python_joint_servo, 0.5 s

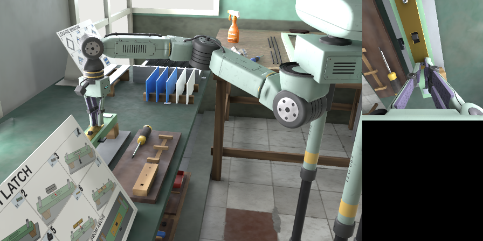R joints 53 104 -90 69 102 -95 133, 819 -189 913, 0 0 -100, 89 -45 0, 8. Torso joints 617. Base. Camera 599 956 1419, -4 -91 -41, -100 4 1
arm.servo_j([0.920, 1.808, -1.571, 1.199, 1.788, -1.657, 2.325])
arm.gripper.move(0.008)
torso.move(0.617)
base.move(0.000, 0.000, 0.000)

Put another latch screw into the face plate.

arm.servo_j([0.927, 1.833, -1.606, 1.215, 1.832, -1.629, 2.936])
arm.gripper.move(0.023)
